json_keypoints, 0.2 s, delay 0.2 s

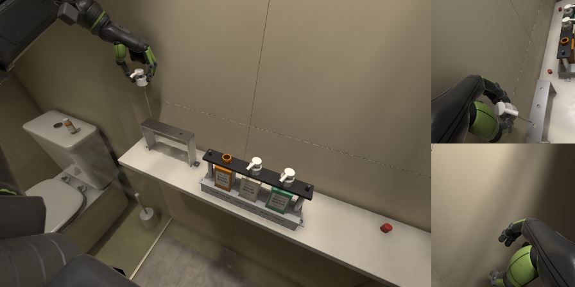R 437 -165 691, 26 5 -96, 95 16 26, 52, tips 15 13 124, 24 81 126, 6 80 125, -10 40 66, -21 39 59. L 482 445 297, 1 0 -100, -68 73 -1, 23, tips 14 -27 124, 24 -65 125, 6 -64 125, -10 -41 57, -22 -41 51. Base. Head 25 44. Camera 98 37 536, 66 30 -69, 42 -91 0
{"right": {"points": [405.4, -170.3, 806.3, 402.1, -170.7, 681.0, 470.9, -158.9, 700.1], "thumb": [14.7, 13.2, 124.2], "index": [23.9, 80.8, 125.8], "middle": [6.4, 80.3, 125.4], "ring": [-10.0, 40.4, 66.2], "little": [-21.2, 39.3, 59.4]}, "left": {"points": [480.9, 445.7, 417.2, 466.9, 460.8, 297.0, 496.2, 429.3, 297.3], "thumb": [14.2, -26.6, 123.9], "index": [24.3, -65.4, 125.3], "middle": [5.8, -63.9, 124.6], "ring": [-9.9, -41.4, 57.0], "little": [-21.7, -41.4, 51.2]}, "base": [0.0, 0.0, 0.000], "head": [0.432, 0.762]}

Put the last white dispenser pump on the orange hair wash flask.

{"right": {"points": [404.2, -170.4, 806.6, 401.0, -170.7, 681.3, 469.8, -158.9, 700.4], "thumb": [14.8, 13.3, 124.2], "middle": [6.4, 80.7, 125.3], "little": [-21.7, 39.4, 59.0]}, "left": {"points": [466.2, 377.8, 435.5, 452.9, 382.3, 315.5, 479.7, 373.5, 315.5], "thumb": [16.2, -41.1, 120.2], "index": [22.8, -56.9, 122.7], "middle": [5.6, -59.5, 122.9], "ring": [-10.1, -42.5, 55.8], "little": [-21.4, -41.4, 51.1]}, "base": [0.0, -0.1, 0.000], "head": [0.429, 0.762]}
